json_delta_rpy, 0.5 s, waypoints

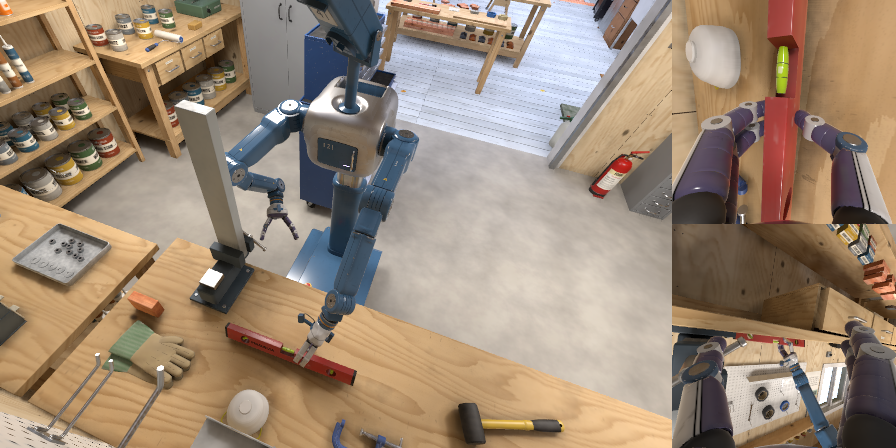R 368 -168 -8, 79 47 -40, -57 79 -20, 126, tips 0 -75 146, 12 74 147, -12 74 147. L 814 140 43, 56 -28 -78, -81 1 -58, 18, tips 0 19 145, 12 -17 146, -12 -15 145. Camera 1133 288 1098, -63 -17 -75, -34 94 7

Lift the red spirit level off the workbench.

{"right": {"position": {"x": -0.9, "y": 0.0, "z": 0.4}, "rotation": {"roll": 0.0, "pitch": -0.1, "yaw": 0.0}, "thumb": {"thumb_x": 0.0, "thumb_y": 0.9, "thumb_z": 0.3}, "index": {"index_x": 0.0, "index_y": 0.1, "index_z": 0.0}, "middle": {"middle_x": 0.0, "middle_y": 0.1, "middle_z": 0.0}}, "left": {"position": {"x": -60.5, "y": 35.0, "z": 9.7}, "rotation": {"roll": 0.1, "pitch": 10.2, "yaw": -6.4}, "grip": 0.03, "thumb": {"thumb_x": 0.0, "thumb_y": -27.0, "thumb_z": -13.0}, "index": {"index_x": 0.0, "index_y": 20.7, "index_z": -7.9}, "middle": {"middle_x": 0.0, "middle_y": 18.1, "middle_z": -7.1}}}
